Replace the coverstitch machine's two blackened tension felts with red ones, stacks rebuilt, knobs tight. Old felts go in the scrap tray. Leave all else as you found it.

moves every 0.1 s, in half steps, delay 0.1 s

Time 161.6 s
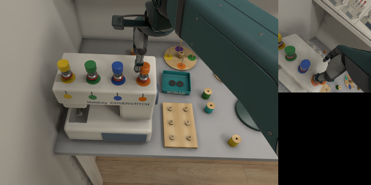C555 R503601350486598485491514599035t524509625i515574626m507543574e548543246

R544500492500506500500t493510500
R534500474t488505500
R512502460t488496500
R485502459502494499500t486490501
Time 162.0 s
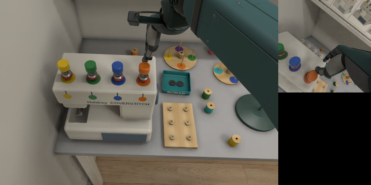C555 R511600348485598485496514599011t522533622i515574626m507543574e550541241

R468504466500490500500t490483502
R457504484499490498500t496481503
R453504505500492500500t504483503
R464504526t510492502
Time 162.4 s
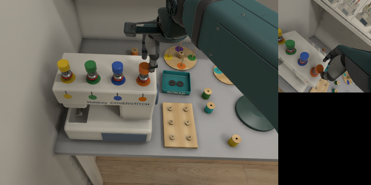C555 R505600343486598485490514599028t502516623i515574626m507543574e549541241

R486502540500502500500t513500502
R511502541500506500500t511508501
R529500533500508500500t506515500
R540500514500508500500t499518500
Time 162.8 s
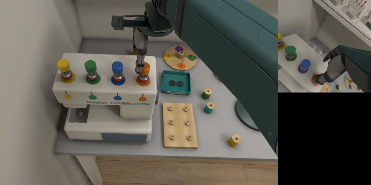C555 R503601349486598485491514599040t523504625i515574626m507543574e548543246

R542500495502506499500t494517499
R534502474t488511500
R517504461t484502501
R488504457499494498500t486493502
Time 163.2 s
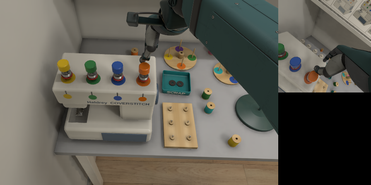C555 R511600348484598486496513599010t526534621i515574626m507543574e550541241

R471504461499490498500t484484503
R474506464t487475505
R485506465499494498500t494467506
R489506472t498462506
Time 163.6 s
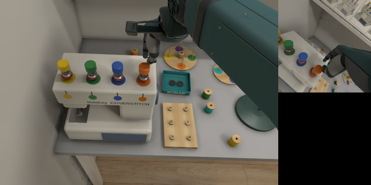C555 R508600343485598486492513599001t503543618i515574626m507543574e551540237

Rt505469503
R500502500t509496501
R503500503t510508501
Rt508512501
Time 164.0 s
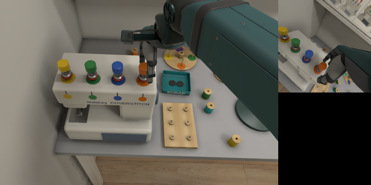C555 R507601340486598485490514599035t509509624i515574626m507543574e551540236

hold
hold
hold
R499500511500502500500
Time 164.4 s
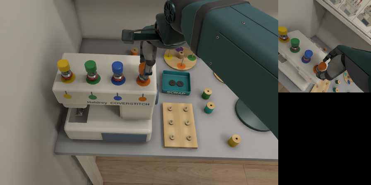C555 R507601340486598485490514599025t515519625i515574626m507543574e551540236

R498500520
R482502523500498500500
R471502520500496500500
R474500529t501505500
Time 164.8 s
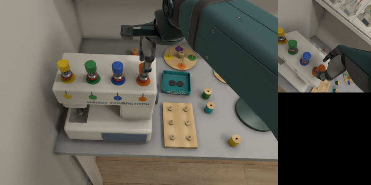C555 R505601343486598485490514599030t514514625i515574626m507543574e549541241

R489500539t502508499
R510500539500504500500t500511499
R529500531500508500500t497513498
R542502512500508500500t493513498
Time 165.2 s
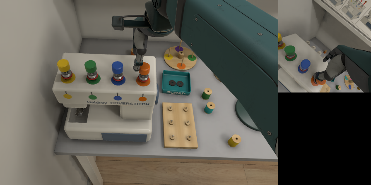C555 R504601350486598485491514599027t523517625i515574626m507543574e547543247

R541502491502506499500t491505499
R526500471t494500500
R509500462500500500500t496498501
R488500464500496500500t499495501
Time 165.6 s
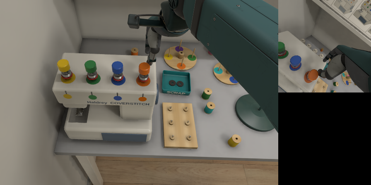C555 R511601347485598486495513599016t512528623i515574626m507543574e550541241

R470498472500492500500t501493501
R461500489499490498500t505490502
R456500506499492498500t510486503
R463502522t515487504
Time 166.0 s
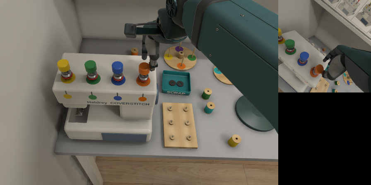C555 R506601344486598485490514599018t497526621i515574626m507543574e549541241

R473502528t523491504
R473500507501500502500t531498505
R474500479501500502500t537505505
R505500463501504502500t544509506
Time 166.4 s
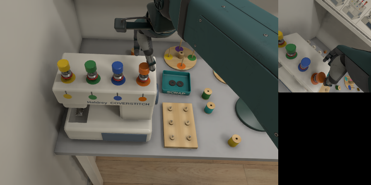C555 R502601346487598484486514598035t484509618i515574626m507543574e547542243

R544502467500508500500t538517501
R555500482504492492500t502507500
R525496492511468482500t490502500
R499500498519446473500t486499501
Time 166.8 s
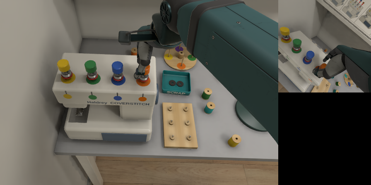C555 R506601340491599487482511598024t526520624i515574626m507543574e551540236

R497500497526436469500
R496498493531432467500
R491500490538434467500t499500500
R493502490539442471500
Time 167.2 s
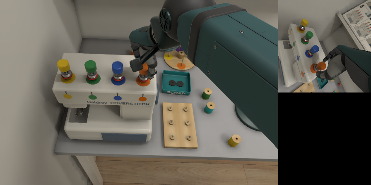C555 R507601340515598508442502582025t515519625i515574626m507543574e552539231

R494502489534454476500
R496500493521474487500
hold
hold
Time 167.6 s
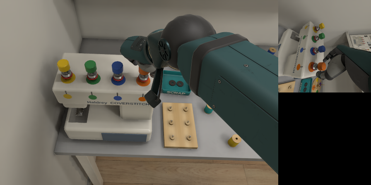C555 R506601339523591533422497563025t515519625i515574626m507543574e554538226

Rt500506500i500494500
hold
Ri500494500
Rt500505500i500494500
